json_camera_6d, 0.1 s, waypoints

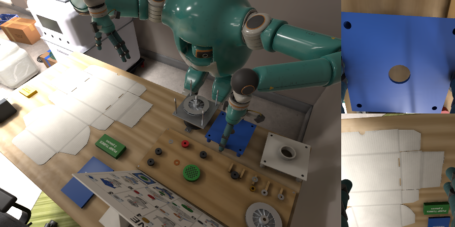R -232 -245 812, 7 64 76, 83 39 -40, 126, tips 0 -75 146, 12 74 147, -12 74 147. L 214 65 731, 7 64 76, -55 66 -51, 126, tips 0 78 144, 12 -73 146, -12 -74 146. Base. Camera 1406, -7 -64 -77
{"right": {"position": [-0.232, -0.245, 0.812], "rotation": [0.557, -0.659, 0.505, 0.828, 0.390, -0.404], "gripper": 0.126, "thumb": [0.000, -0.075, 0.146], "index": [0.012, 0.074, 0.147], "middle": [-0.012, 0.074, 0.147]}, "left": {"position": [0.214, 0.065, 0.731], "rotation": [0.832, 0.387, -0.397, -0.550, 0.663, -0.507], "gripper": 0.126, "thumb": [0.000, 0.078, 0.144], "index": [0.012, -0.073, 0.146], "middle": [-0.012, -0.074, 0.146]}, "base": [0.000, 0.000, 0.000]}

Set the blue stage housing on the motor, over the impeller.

{"right": {"position": [-0.232, -0.245, 0.812], "rotation": [0.555, -0.661, 0.504, 0.829, 0.391, -0.400], "gripper": 0.126, "thumb": [0.000, -0.075, 0.146], "index": [0.012, 0.074, 0.147], "middle": [-0.012, 0.074, 0.147]}, "left": {"position": [0.212, 0.039, 0.701], "rotation": [0.833, 0.386, -0.397, -0.550, 0.664, -0.507], "gripper": 0.120, "thumb": [0.000, 0.058, 0.151], "index": [0.012, -0.059, 0.151], "middle": [-0.012, -0.059, 0.152]}, "base": [-0.001, 0.000, 0.000]}
